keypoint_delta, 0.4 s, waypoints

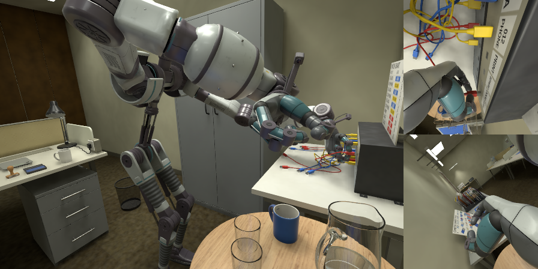R 164 94 289, 34 34 -88, -93 0 -36, 7, tips 24 39 133, 26 78 135, 9 54 93. L 592 322 785, -8 10 -99, 10 -99 -11, 0, tips 25 -44 133, 28 -71 136, 9 -56 79. Base. Camera 1251, -2 24 97, 100 7 0

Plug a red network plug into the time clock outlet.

R500500500503501502495501499t500500500i500500500m500500499 L502500498501500500501500500t502480489i503519488m500501501 B500500500
